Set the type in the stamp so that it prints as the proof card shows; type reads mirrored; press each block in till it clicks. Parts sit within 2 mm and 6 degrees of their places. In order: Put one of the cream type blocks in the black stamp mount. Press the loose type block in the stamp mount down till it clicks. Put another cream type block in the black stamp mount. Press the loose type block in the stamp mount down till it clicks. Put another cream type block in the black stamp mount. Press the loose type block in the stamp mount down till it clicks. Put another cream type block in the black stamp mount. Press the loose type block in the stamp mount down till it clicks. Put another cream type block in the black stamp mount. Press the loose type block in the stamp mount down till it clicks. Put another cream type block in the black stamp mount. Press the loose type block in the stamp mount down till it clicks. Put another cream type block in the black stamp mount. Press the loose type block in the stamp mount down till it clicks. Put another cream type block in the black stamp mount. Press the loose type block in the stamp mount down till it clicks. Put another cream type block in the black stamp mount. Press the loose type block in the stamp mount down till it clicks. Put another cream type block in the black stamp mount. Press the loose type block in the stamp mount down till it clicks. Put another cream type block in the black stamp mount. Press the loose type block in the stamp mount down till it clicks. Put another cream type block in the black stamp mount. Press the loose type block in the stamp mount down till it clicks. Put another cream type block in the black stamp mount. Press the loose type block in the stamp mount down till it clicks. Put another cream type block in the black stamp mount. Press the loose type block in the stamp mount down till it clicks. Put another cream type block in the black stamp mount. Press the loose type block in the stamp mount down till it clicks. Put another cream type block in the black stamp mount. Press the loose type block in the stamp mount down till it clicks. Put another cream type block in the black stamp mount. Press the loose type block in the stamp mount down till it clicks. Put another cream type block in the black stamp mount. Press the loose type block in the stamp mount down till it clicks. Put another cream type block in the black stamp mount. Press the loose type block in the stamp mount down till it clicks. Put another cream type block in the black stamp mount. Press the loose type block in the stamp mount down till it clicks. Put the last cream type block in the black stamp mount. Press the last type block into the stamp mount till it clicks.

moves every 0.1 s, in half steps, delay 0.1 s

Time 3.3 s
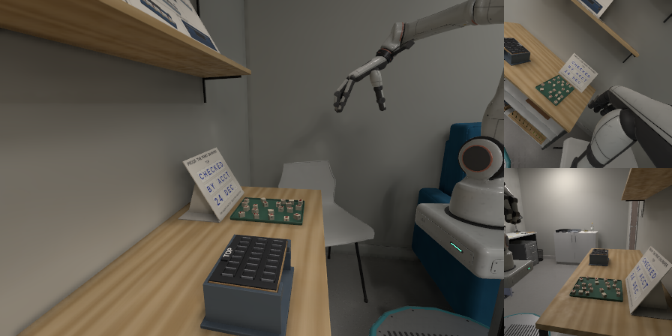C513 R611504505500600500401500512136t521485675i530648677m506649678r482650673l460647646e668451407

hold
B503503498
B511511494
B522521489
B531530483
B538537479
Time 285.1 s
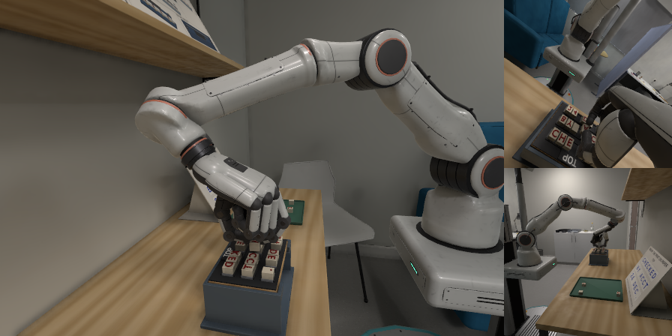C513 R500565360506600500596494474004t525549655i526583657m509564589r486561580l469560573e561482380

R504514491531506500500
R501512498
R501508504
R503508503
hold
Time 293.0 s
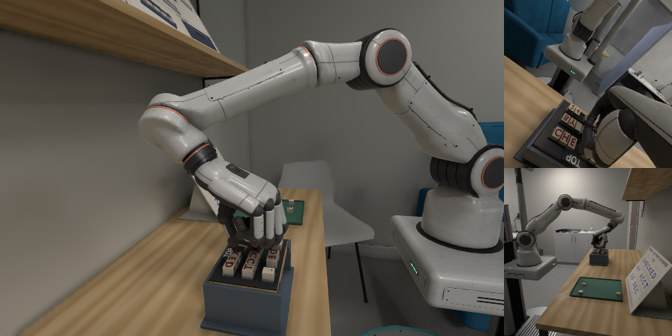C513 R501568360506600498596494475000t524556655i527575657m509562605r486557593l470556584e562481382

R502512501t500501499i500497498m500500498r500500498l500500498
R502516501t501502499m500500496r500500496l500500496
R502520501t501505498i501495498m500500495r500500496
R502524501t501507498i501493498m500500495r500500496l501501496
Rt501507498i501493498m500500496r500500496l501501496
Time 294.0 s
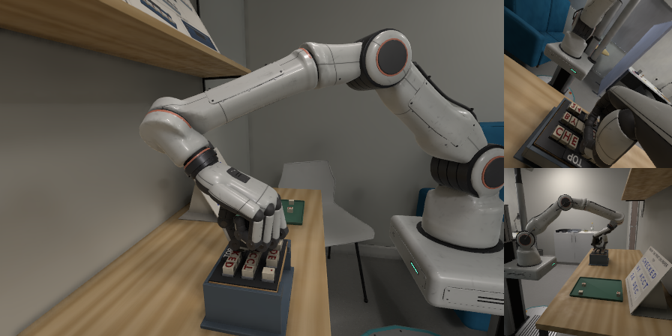C513 R501570360505600499596495474000t524557653i527573654m510563593r486558583l469558575e562481381

R503498503m500501497r500502498l500501498
R503492505m500501498
R504488514r499502499
R510484530r499502499
R518482551i501494497
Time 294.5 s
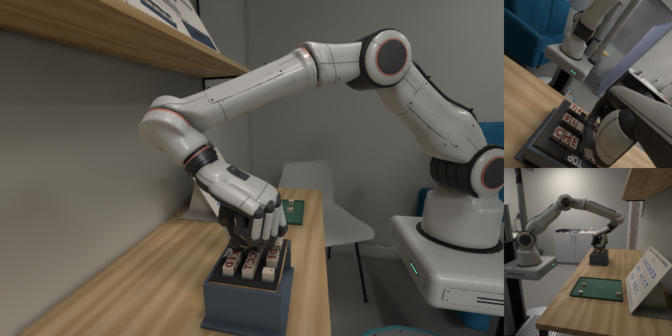C513 R501568362506600498597494475000t524557654i527572656m510564589r486560580l469559573e563480383

R527484576t501502498i500499498m499500503r500499502l501499502
R534488596499502498500t501494500i499509500m499500506r500499505l501499505
R537494608t500488502i498515500m500496511r500497512l502496508
R537498614501502498500t500489501i498513501m500498511l501498509
R537500614502504499500t500494500l500499506
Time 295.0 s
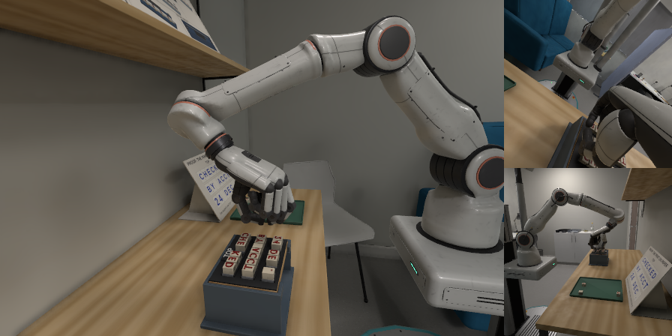C513 R509565386506600497596494473003t524548655i525585656m509561599r486558589l470556580e571471394

R538504612m500500503r500500503l500500503
R538508612501502498500m500501503
R538510612503502497500
R539512614504504499500
R538514610
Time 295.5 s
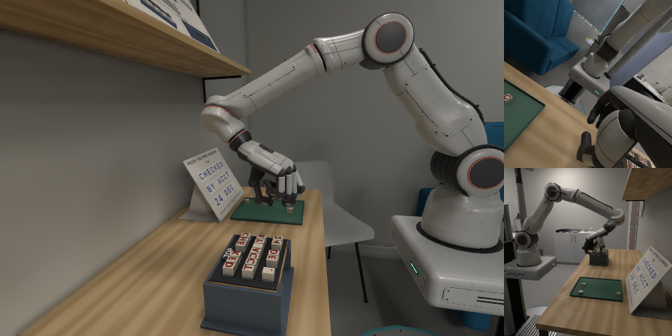C513 R519567416506600497595494471009t525545654i525589657m509562605r486557594l470555584e576468405

R537518612501502498500
R535522609501502498500
R535530609504502499500
R536534604504502499500
R529538585502502499500
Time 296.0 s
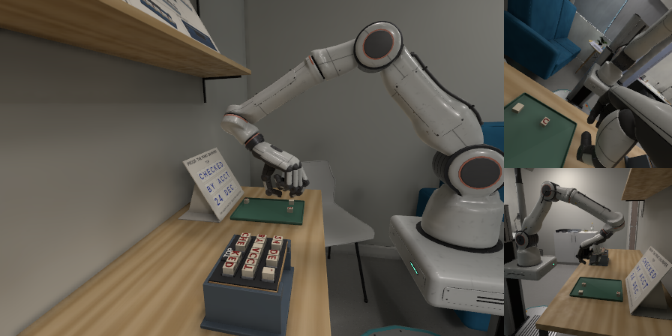C513 R528574446506600497595493468009t525545654i525589657m509562606r486557594l470555584e577470417

R522540567502502501500
R515538541
R508530523
R502518508
R501508502502500499500
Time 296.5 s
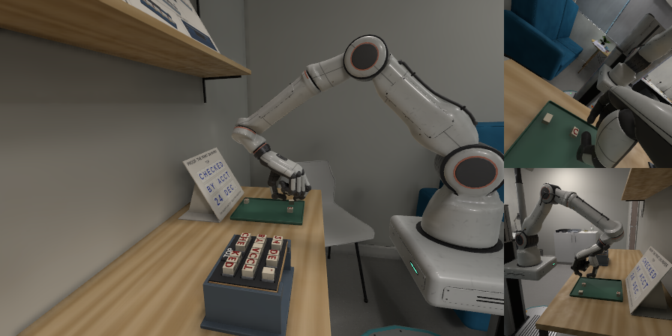C513 R533584459506600497594493467009t525545654i525589657m509562606r486557594l470555584e575474423

R502504499
hold
hold
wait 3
R501500498
hold
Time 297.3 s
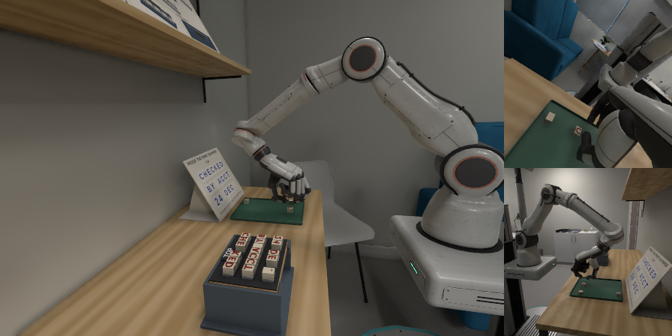C513 R533585459506600498594493467009t525545654i525589657m509562606r486557594l470555584e575474423

hold
hold
R503506503500502500500
R504514507
R505518509
R506520507
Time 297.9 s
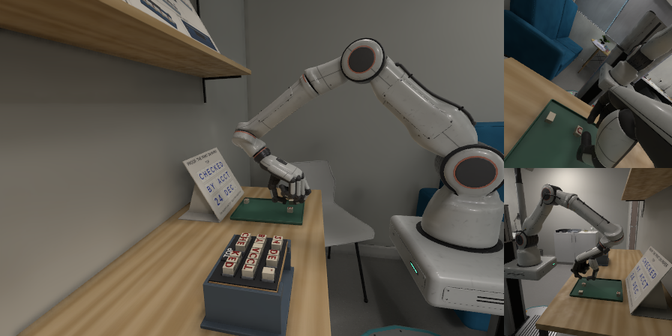C513 R533587460507600498594493466009t525545654i525589657m509562606r486557594l470555584e574476424

R505518505
R502514501
R500510500501500502500
R502506499
R502502499
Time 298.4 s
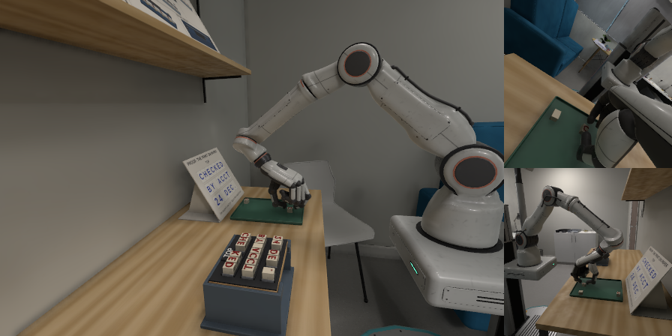C513 R533591461506600498594493466009t525545654i525589657m509562606r486557594l470555584e573477425

hold
hold
Rt500505500i501495500
hold
Rt500504500i501495500
Rt500498500i500499500
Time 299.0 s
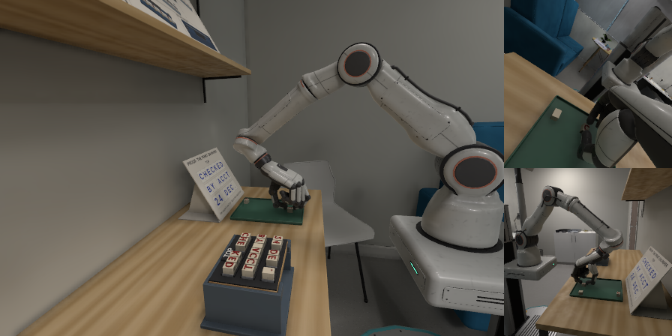C513 R533592461506600498594494466004t525548655i526585657m509562606r486557594l470555584e573477425

Rt500501499i500497498m500500498r500500499l500500499
Rm500500496r500500496l500501497
Rt500504498i500496498m500499495r500500496l501501496
Rm500500495r500500496l501501496
Rm500500496r500501497
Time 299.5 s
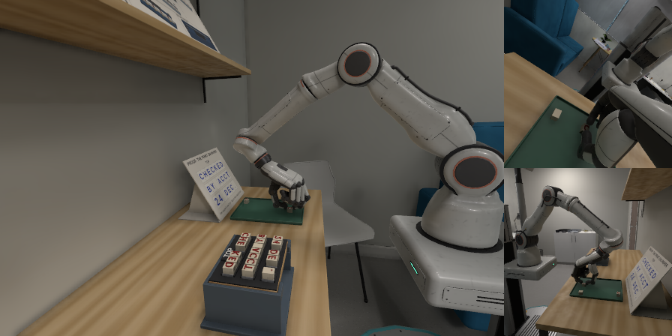C513 R533592461506600498594494466003t524548654i525584656m509561601r486557590l470556581e573477425

Rt501504499i501496499m500501497r500501497l500501497
Rt501505498m500501496r500501497l500501497
R502494499t501506498i501495498r500501497l500501497
R502488499t501507498i501494498m500500496r500501497
R500474494t501507497i501493497m500500497r499501497l500501498
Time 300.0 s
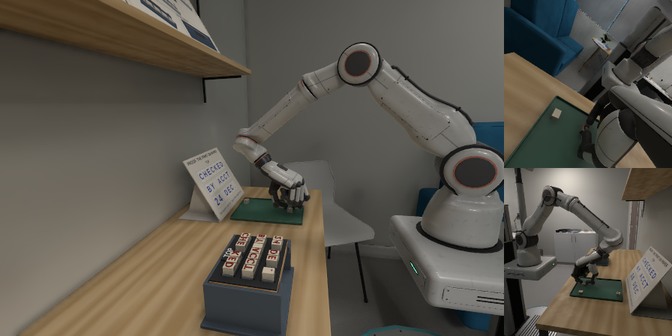C513 R533591461506600498594494466004t525548654i526583657m509563595r486559585l469558576e573476424

R496456486t501508497i501492497m500501497r499501497l500501498
R487438466
R475428438m500501498r500502497l500500498
R466428414499498498500
R461440401499496498500
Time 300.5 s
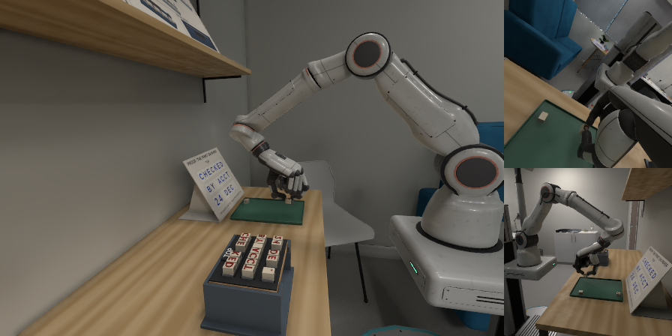C513 R529576451505600498594494466004t525548655i525583657m509564590r486561580l469559573e577470417

R456454392
R455464388499498498500
R455470386498496501500
R452476383498496501500
R452480384
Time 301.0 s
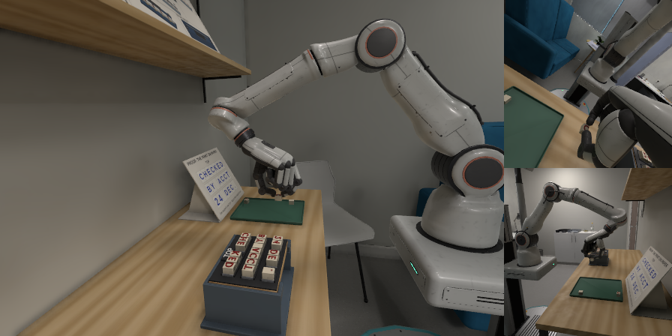C513 R517565422506600499595494469004t525548655i525583657m509564590r486561580l468559572e574470404

R454486384498498501500
R454490382496496501500
R454492384
R452496384498498501500
R452498383499496502500
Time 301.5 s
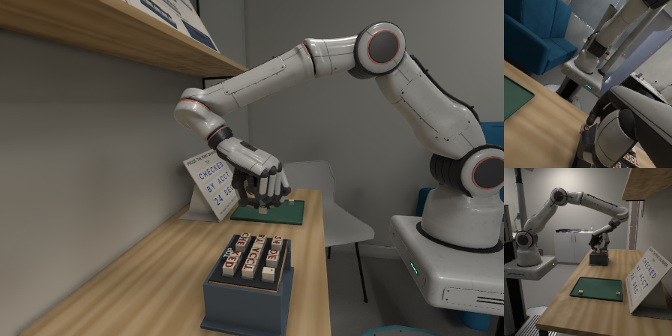C513 R504562390507600499596493472004t525548655i525583657m509564590r486561580l468559572e564477392

R456502392
R465504408497498503500
R473508431497498503500
R481508451
R488506472
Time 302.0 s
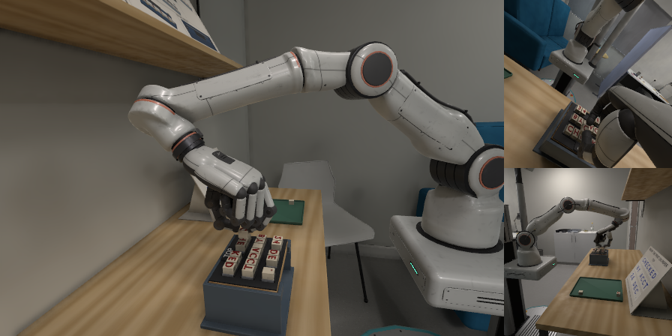C513 R493563365507600499596493474004t525548655i525583657m509564590r486561580l468559572e556488383

R493504489
R499502496
hold
hold
hold
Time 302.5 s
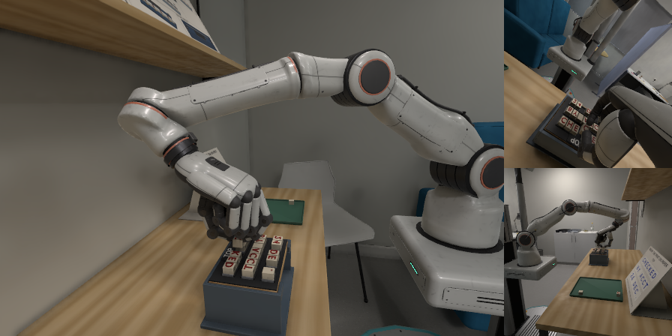C513 R492564362506600499596494474004t525548655i525583657m509564590r486561580l468559572e556489382

hold
hold
R503500503
hold
R503498503
hold
